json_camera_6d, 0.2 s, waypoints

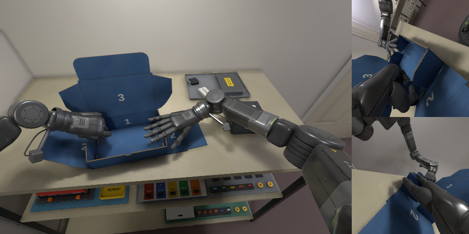R -23 87 634, -52 71 48, -72 -6 -70, 48, tips 69 88 87, 34 148 91, 5 154 102, -23 145 98, -50 124 82. L -262 67 608, -3 33 94, -100 4 -4, 0, tips 23 -38 104, 19 -52 109, 7 -45 62, -10 -43 55, -22 -42 51. Base. Head -13 42. Camera 526, 2 -69 -73
{"right": {"position": [-0.023, 0.087, 0.634], "rotation": [0.464, 0.706, -0.535, -0.716, -0.055, -0.695], "gripper": 0.048, "thumb": [0.069, 0.088, 0.087], "index": [0.034, 0.148, 0.091], "middle": [0.005, 0.154, 0.102], "ring": [-0.023, 0.145, 0.098], "little": [-0.050, 0.124, 0.082]}, "left": {"position": [-0.262, 0.067, 0.608], "rotation": [0.053, 0.943, -0.329, -0.998, 0.041, -0.042], "gripper": 0.000, "thumb": [0.023, -0.038, 0.104], "index": [0.019, -0.052, 0.109], "middle": [0.007, -0.045, 0.062], "ring": [-0.010, -0.043, 0.055], "little": [-0.022, -0.042, 0.051]}, "base": [0.000, 0.000, 0.000], "head": [-0.221, 0.727]}

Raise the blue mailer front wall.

{"right": {"position": [-0.025, 0.091, 0.639], "rotation": [0.465, 0.706, -0.534, -0.721, -0.048, -0.691], "gripper": 0.046, "thumb": [0.069, 0.087, 0.088], "index": [0.036, 0.142, 0.098], "middle": [0.005, 0.157, 0.097], "ring": [-0.023, 0.148, 0.094], "little": [-0.050, 0.124, 0.082]}, "left": {"position": [-0.264, 0.080, 0.620], "rotation": [0.045, 0.938, -0.343, -0.999, 0.032, -0.044], "gripper": 0.001, "thumb": [0.021, -0.059, 0.092], "index": [0.025, -0.029, 0.088], "middle": [0.007, -0.045, 0.062], "ring": [-0.010, -0.043, 0.056], "little": [-0.021, -0.041, 0.051]}, "base": [0.000, 0.000, 0.000], "head": [-0.221, 0.727]}
